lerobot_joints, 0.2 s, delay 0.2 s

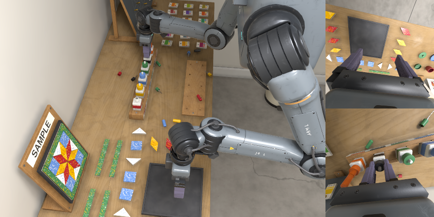R joints 9 4 25 78 13 -88 -35, 435 -453 95, 0 0 -100, 6 100 0, 26. L joints -36 7 -1 136 28 -100 -23, 221 290 209, 0 0 -100, 0 100 0, 94. Torso joints 696. Base. Camera 218 822 1119, 7 -67 -74, -99 -11 0
{"right_j1.pos": 8.8, "right_j2.pos": 3.9, "right_j3.pos": 25.2, "right_j4.pos": 78.0, "right_j5.pos": 12.8, "right_j6.pos": -87.8, "right_j7.pos": -34.7, "right_grip.pos": 28, "left_j1.pos": -36.3, "left_j2.pos": 6.9, "left_j3.pos": -1.1, "left_j4.pos": 135.8, "left_j5.pos": 28.1, "left_j6.pos": -100.5, "left_j7.pos": -22.7, "left_grip.pos": 100, "t1.pos": 695.6, "forward.pos": 0.0, "left.pos": 0.0, "turn_left.pos": 0.0}

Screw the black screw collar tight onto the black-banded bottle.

{"right_j1.pos": 12.8, "right_j2.pos": 2.5, "right_j3.pos": 23.2, "right_j4.pos": 74.1, "right_j5.pos": 41.9, "right_j6.pos": -86.0, "right_j7.pos": -11.2, "right_grip.pos": 0, "left_j1.pos": -36.3, "left_j2.pos": 6.9, "left_j3.pos": -1.1, "left_j4.pos": 135.8, "left_j5.pos": 28.1, "left_j6.pos": -100.5, "left_j7.pos": -22.7, "left_grip.pos": 100, "t1.pos": 695.7, "forward.pos": 0.1, "left.pos": 0.1, "turn_left.pos": 0.0}
